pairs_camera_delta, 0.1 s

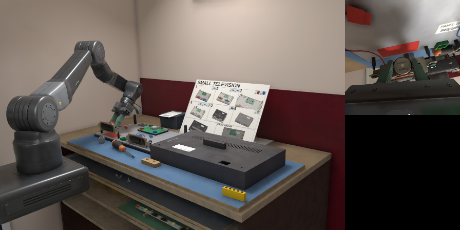R -290 52 1629, -41 83 -39, 69 0 -73, 42. Base. Camera 482, -4 -97 -23

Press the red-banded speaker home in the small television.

position x=+0 y=-1 z=+0 grip=-9 | base forward=+0 left=+0 turn_left=+0.0
